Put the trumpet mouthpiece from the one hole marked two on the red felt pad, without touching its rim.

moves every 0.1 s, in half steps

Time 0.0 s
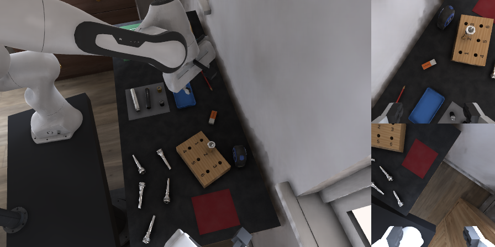C560 R508646243507599515572506431080e408572167 L504659379531593480432507427080e386571346

L500500500500500500460
L500508490496502497460
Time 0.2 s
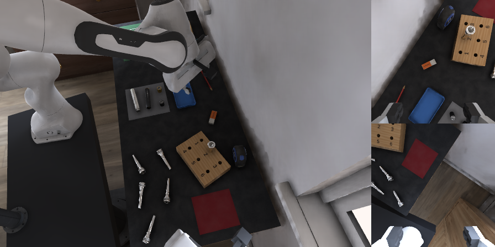C560 R508646243507599515572506431080e408572167 L505659379531593480432507428080e386571346

L503520474491506494460
L504532456483512491500
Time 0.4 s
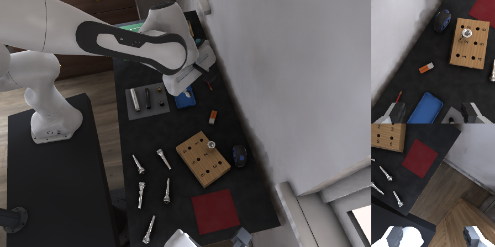C560 R508646243507599515572506431080e408572167 L505662375533591475429506430063e387570347

L506542444478516488462
L507546440476518487500
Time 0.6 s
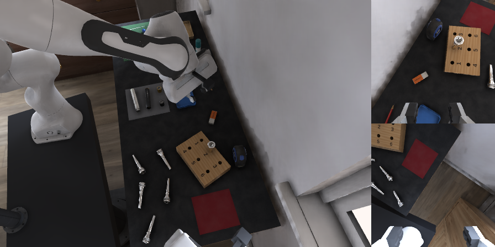C560 R508646243507599516572506431080e408572167 L506667369535587465425504434040e388570350

L507546440474518487500
L506544446474518485500e529516499
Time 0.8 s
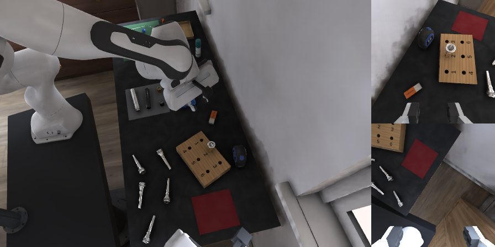C560 R508646243507599516572506431080e408572167 L506672362536581455421501439035e392571351

L505542452474518485500e532520494
L506540456474518487500
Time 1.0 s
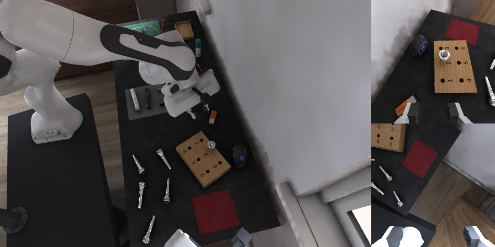C560 R508646243507599516572506431080e408572167 L507676357537575445417500445035e395573350

L507538463474518487500
L506538469472518487500
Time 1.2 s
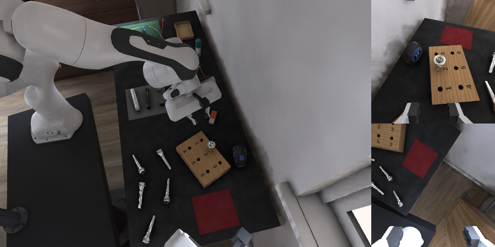C560 R508646243507599516572505431080e408572167 L508681353536567436413500451035e399576350

L506534471472518485500
L506528481476514487500
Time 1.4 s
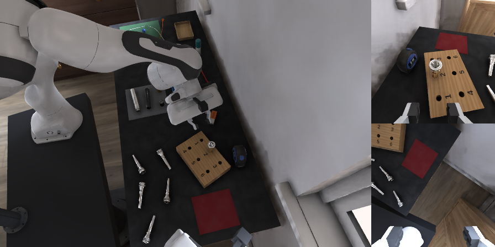C560 R508646243507599515572505431080e408572167 L508684350535559427410500456035e404579351

L503520486483510491500
L501510494491506494500
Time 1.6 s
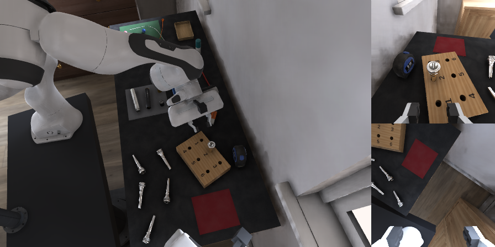C560 R508646243507599516572506431080e408572167 L509686349534554423409501459035e407581351

hold
L500500500498500500500
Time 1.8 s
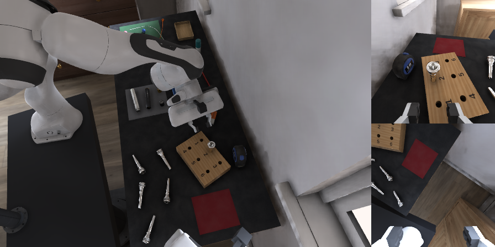C560 R508646243507599516572506431080e408572167 L509686349534553423408501460035e408582351

hold
hold
hold
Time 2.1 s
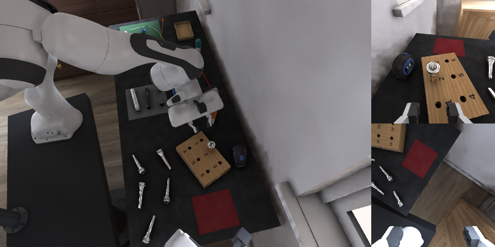C560 R508646243507599516572506431080e408572167 L509686349535553422408501460035e408582352

L507514483
L517526464e513526476
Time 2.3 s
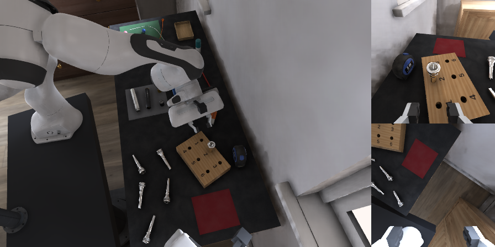C560 R508646243507599515572506431080e408572167 L509687348535553422409501460035e408583351

L522534449500502502500
L524534448
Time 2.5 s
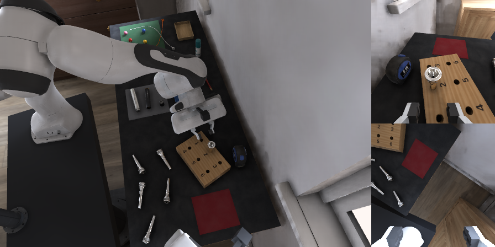C560 R508646243507599516572506431080e408572167 L512691342534553422408500460035e410586348

L521532453
L515524462
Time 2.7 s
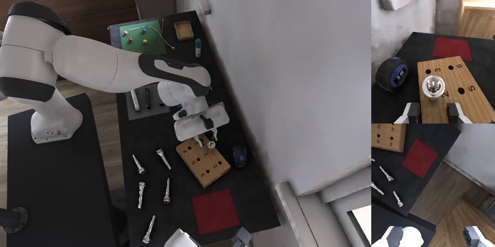C560 R508646243507599515572506431080e408572167 L514694337533553422408499461035e412590346

L511516476
L507512485
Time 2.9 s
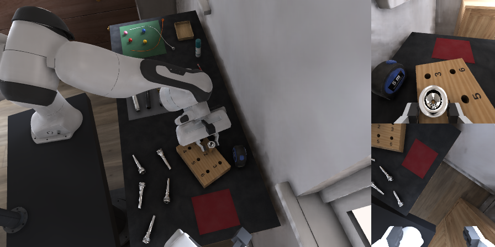C560 R508646243507599515572506431080e408572167 L516696334533553422408500461035e413591345

L503506493
hold
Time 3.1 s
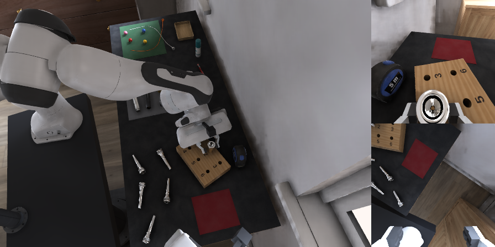C560 R508646243507599515572506431080e408572167 L516697333533553422408500461035e413592344

hold
L500500500500500500464
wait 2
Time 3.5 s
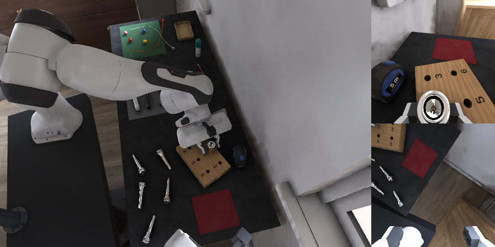C560 R508646243507599516572506431080e408572167 L516697333533553422408500460035e413592344

hold
hold
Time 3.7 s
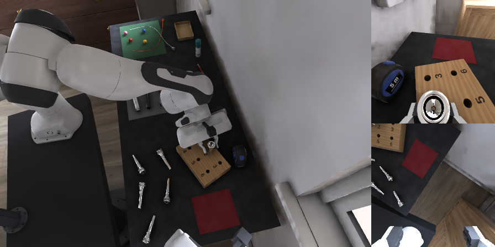C560 R508646243507599516572506431080e408572167 L516697333533553422408500460014e413592344

hold
hold
hold
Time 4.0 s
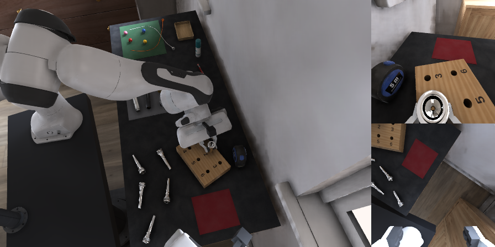C560 R508646243507599516572506431080e408572167 L516697333533553422408500460014e413592344

L500488500
L500476500e488488498
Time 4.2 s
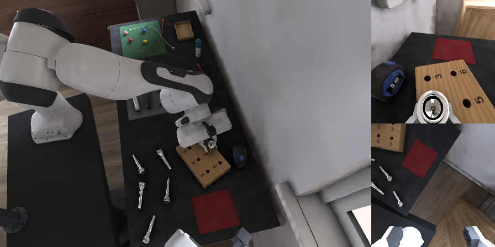C560 R508646243507599515572506431080e408572167 L516695333534553422408500460014e413592344

L500460500e482480499
L500456498502500500500
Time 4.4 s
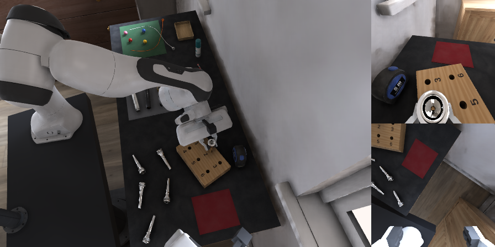C560 R508646243507599516572506431080e408572167 L516691333534553422408500460014e411590344

L500464500509506496500
L499478496516516493500
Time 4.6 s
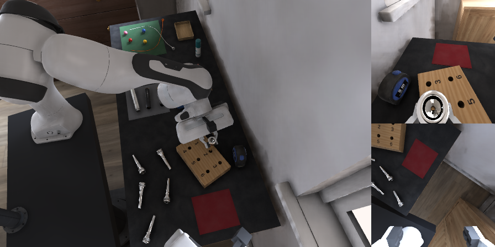C560 R508646243507599516572506431080e408572167 L516688333532556423407503464014e409587345

L500484490522520490500
L500482488527522489500
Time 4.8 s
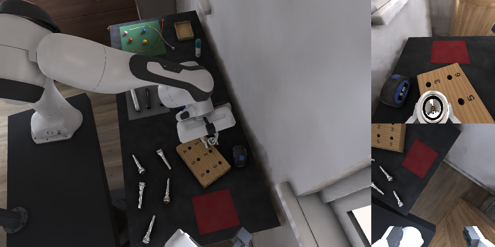C560 R508646243507599515572506431080e408572167 L516686332528561426405510472014e408586344

L498484477527524489500
L501486474527524489500
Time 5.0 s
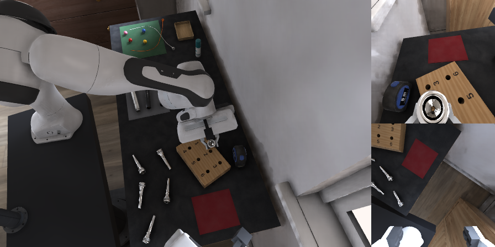C560 R508646243507599515572506431080e408572167 L516684329524567430403517482014e406586342

L500490469529524489500
L500490465529524487500e481506470
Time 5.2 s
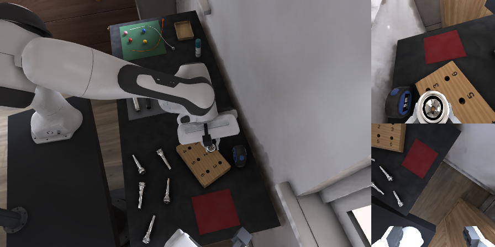C560 R508646243507599515572506431080e408572167 L516683326521574436403522494014e404586340

L500494459527524487500e482510468
L500494457527524487500e483512470
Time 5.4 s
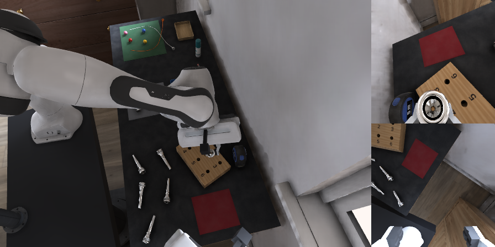C560 R508646243507599515572506431080e408572167 L516682321519579441404527505014e402587337

L500498455527524487500
L501500453527524489500
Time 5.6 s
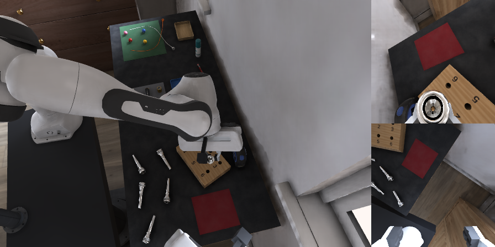C560 R508646243507599515572506431080e408572167 L516682316518584448406531517014e401588334

L501502451527524489500
L503504452527524487500
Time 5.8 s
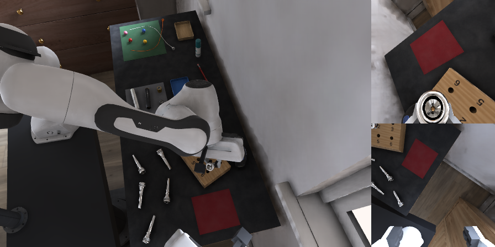C560 R508646243507599515572506431080e408572167 L516682311517588455410532529014e399590330

L502508447527524487500
L499510449527522487500e483532460
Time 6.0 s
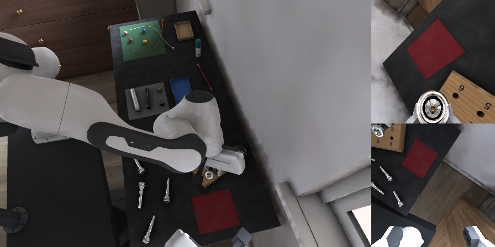C560 R508646243507599515572506431080e408572167 L516683306517591463415533541014e398593327

L501512449527522487500
L501514449527524487500
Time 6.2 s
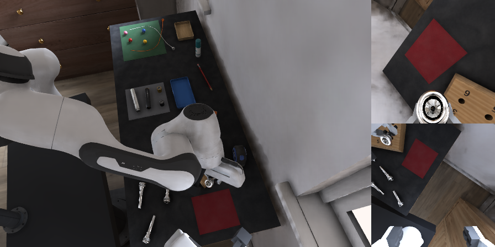C560 R508646243507599515572506431080e408572167 L516685300519594471420532552014e396596323

L503518454527524487500
L500520455527524487500
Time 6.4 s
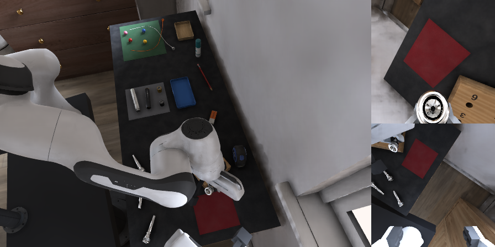C560 R508646243507599515572506431080e408572167 L517687295521596479427529562014e395600319

L500522455527524487500
L502524458527524487500
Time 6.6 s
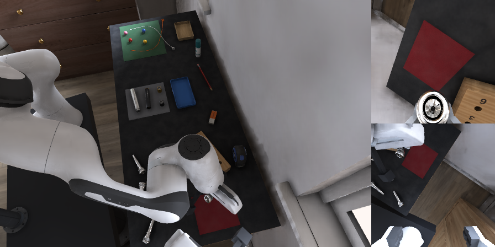C560 R508646243507599515572506431080e408572167 L517689290524596487435526571014e393604316

L503528464527524487500
L502530468527524487500
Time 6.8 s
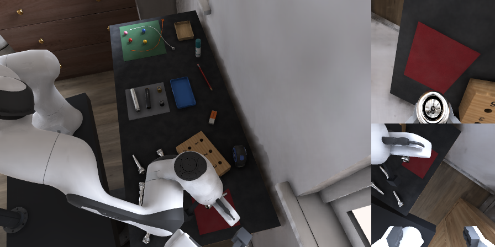C560 R508646243507599515572506431080e408572167 L517692286527596495443520580014e393609313

L501534472527524487500
L501536474525524486500e486550477
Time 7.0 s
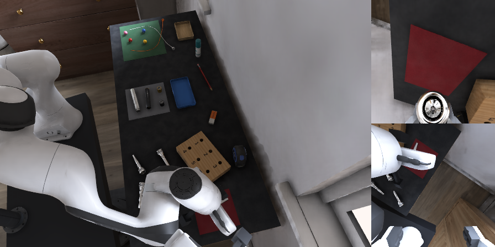C560 R508646243507599515572506431080e408572167 L517696283532595502452514586014e392614311

L502540480525524486500
L501540486527524489500
